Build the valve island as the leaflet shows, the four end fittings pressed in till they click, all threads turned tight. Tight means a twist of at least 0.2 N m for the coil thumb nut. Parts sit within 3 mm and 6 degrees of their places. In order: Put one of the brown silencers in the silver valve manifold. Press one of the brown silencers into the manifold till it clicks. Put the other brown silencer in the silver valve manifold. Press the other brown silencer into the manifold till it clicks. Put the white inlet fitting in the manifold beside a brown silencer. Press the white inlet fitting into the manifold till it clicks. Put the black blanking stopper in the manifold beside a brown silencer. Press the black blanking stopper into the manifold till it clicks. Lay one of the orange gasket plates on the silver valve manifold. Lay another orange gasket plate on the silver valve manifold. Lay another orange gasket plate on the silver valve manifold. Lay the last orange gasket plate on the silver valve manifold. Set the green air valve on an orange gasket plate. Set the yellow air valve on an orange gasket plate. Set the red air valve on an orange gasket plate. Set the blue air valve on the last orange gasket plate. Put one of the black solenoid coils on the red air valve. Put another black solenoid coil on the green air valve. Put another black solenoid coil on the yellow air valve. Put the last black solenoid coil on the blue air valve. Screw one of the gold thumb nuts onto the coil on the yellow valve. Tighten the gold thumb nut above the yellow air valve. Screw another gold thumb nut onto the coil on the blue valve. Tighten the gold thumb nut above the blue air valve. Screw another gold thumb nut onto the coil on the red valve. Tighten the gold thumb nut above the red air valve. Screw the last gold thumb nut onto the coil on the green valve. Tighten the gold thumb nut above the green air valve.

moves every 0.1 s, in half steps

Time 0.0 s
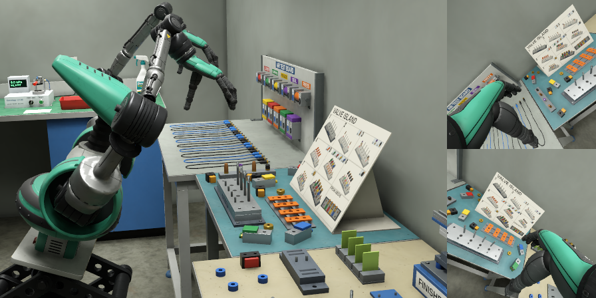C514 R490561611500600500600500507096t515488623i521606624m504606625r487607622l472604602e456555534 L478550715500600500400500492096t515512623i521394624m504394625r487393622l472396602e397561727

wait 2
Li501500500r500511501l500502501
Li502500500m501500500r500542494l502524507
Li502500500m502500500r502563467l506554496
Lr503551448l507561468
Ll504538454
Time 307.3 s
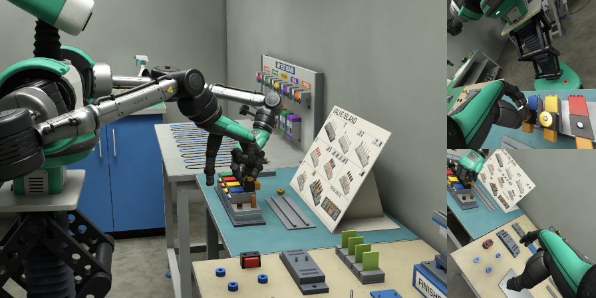C514 R503580516501600500587499550082t515498624i524595626m507595625r490540566l479539559e420546449 L514615625499600500572501570008t528456619i524433625m506432625r490459562l479461557e457553661

Lt483533506r500500502l500500502
Lt481533504r500500502
Lt481520499r500500502
Lt497497500r500500502
Lt505487500
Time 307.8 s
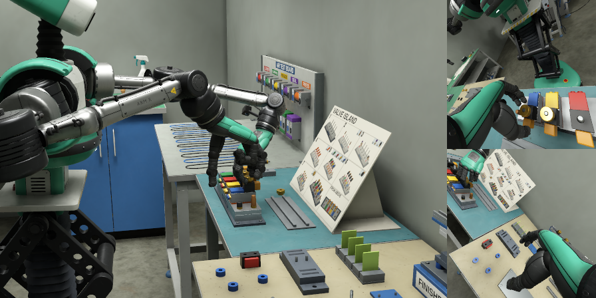C514 R505581516500600500587500550082t515498624i524595626m507595625r490540566l479539559e420547449 L516616625500600500571500570046t507492624i524431625m506430625r490459565l479461559e458553660

L498496502500500500500t508486500
L500498502t505491500
hold
L500488500t501498500
L500466500
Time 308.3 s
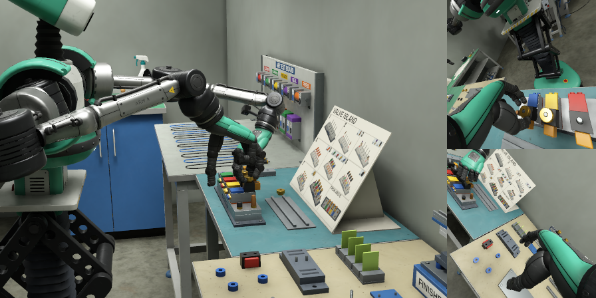C514 R504581516501600500587500550082t515498624i524595626m507595625r490540566l479539559e420546449 L515615625500600500571500570031t515476625i524431625m506430625r490459566l479461559e458553660

L492446509500488500500
L481436522500466500500
L467440540500442500500e435470605
L456450552500424500500e409472620
L449462557498414500500e387478619
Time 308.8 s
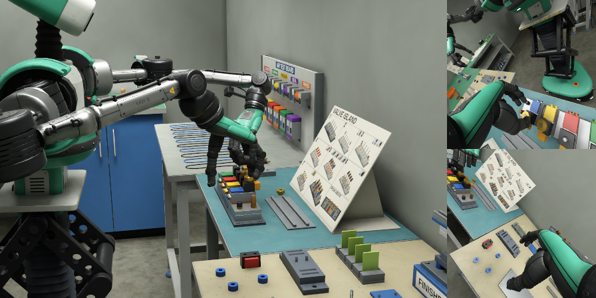C514 R504581516500600500587500550082t515498624i524595626m507595625r490540566l479539559e420547449 L510601632500600501543499590030t515475624i524431625m506430626r490459566l479461559e446546679

L447464556498410500500e377484605
L449464557498408500500e371482587
L449464557500408500500
L449462557498410500500
L447464556498410502500
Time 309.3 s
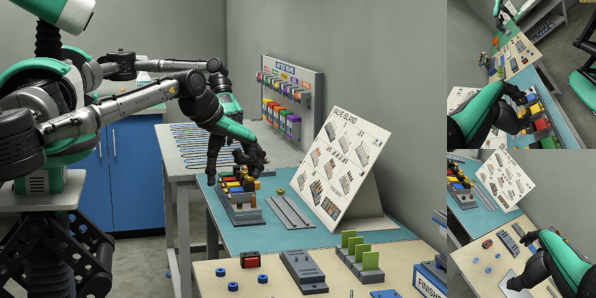C514 R504581516501600500587500550082t515498624i524595626m507595625r490540566l479539559e420546449 L499593645501600501474499596030t515475624i524431625m506430625r490459566l479461559e414543700

L449464557498410502500
L449464557500410502500
L452466553500412500500
L452466551500416500500
L460472543500428502500
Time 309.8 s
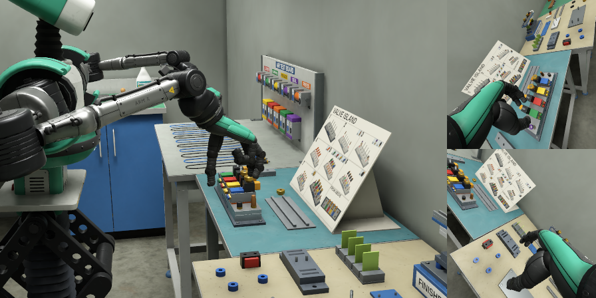C514 R504581516501600500587500550082t515498624i524595626m507595625r490540566l479539559e420546449 L485584660501600500411501545030t515475624i524431625m506430625r490459566l479461559e386544703

L471478533500446502500
L484488519500468502500
L494494509500486500500
hold
hold
